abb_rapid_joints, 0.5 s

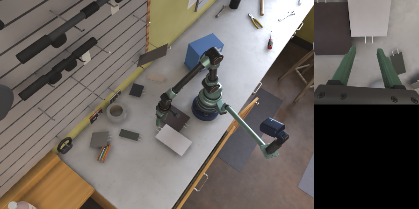R joints -13 6 130 41 71, 320 73 116, 4 1 -100, 85 53 4, 47. Camera 598 712 1448, -18 -48 -86, -96 26 6
MoveAbsJ [-12.8,6.2,129.9,41.5,70.7], vmax, fine, tool0;
g_MoveTo 47.0;

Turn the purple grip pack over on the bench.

MoveAbsJ [-12.8,13.4,126.4,39.9,65.9], vmax, fine, tool0;
